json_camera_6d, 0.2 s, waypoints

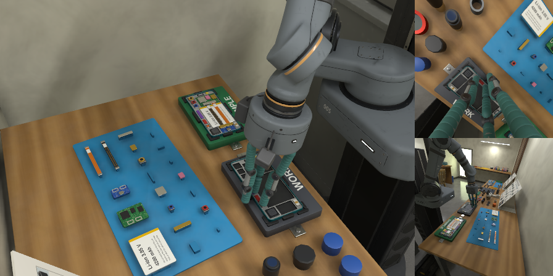R 90 105 784, -14 78 61, -90 16 -40, 24. Base. Camera 648, 0 -74 -67
{"arm": {"position": [0.090, 0.105, 0.784], "rotation": [0.411, 0.608, -0.679, -0.901, 0.157, -0.405], "gripper": 0.024}, "base": [0.000, 0.000, 0.000]}

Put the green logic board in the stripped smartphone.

{"arm": {"position": [0.086, 0.099, 0.779], "rotation": [0.420, 0.605, -0.676, -0.897, 0.163, -0.411], "gripper": 0.024}, "base": [0.000, 0.001, 0.000]}
